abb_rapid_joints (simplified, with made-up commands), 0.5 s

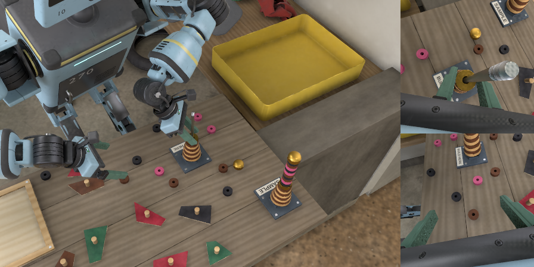R joints 134 66 -105 123 -63 45 -35, 451 -160 117, 12 70 -71, 99 -16 0, 110. L joints 147 8 -114 100 86 -88 -52, 537 70 119, 42 37 -83, 66 -75 0, 35. Torso joints 356. Base. Camera 1081 -413 1033, -46 43 -78, 67 74 1
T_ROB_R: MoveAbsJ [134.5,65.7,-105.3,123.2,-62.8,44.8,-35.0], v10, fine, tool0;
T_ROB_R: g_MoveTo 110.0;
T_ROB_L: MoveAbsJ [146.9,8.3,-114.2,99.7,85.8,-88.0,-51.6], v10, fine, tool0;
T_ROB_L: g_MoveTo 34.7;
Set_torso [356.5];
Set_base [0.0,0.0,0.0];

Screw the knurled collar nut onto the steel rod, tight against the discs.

T_ROB_R: MoveAbsJ [134.4,65.6,-105.3,123.1,-62.8,44.8,-35.0], v10, fine, tool0;
T_ROB_L: MoveAbsJ [146.8,26.0,-113.8,115.9,71.6,-63.5,-95.9], v150, fine, tool0;
T_ROB_L: g_MoveTo 24.6;
Set_base [-0.1,-0.1,0.0];
